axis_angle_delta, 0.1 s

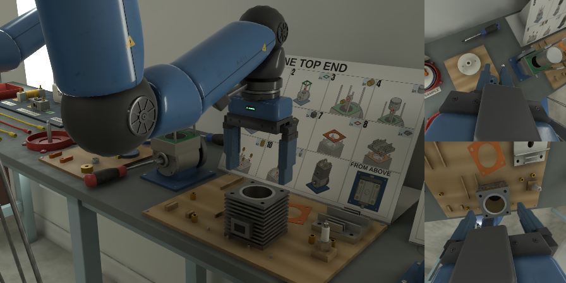R 436 -184 124, 0 0 -100, 2 -100 0, 94. L 578 295 189, 54 -40 -74, -60 -80 0, 24. Base. Camera -175 -603 415, 72 61 -31, 65 -76 0

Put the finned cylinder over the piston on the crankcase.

right position: 0.0 0.1 -1.9
left position: 0.0 0.0 0.0
base: 0.0 0.0 0.0
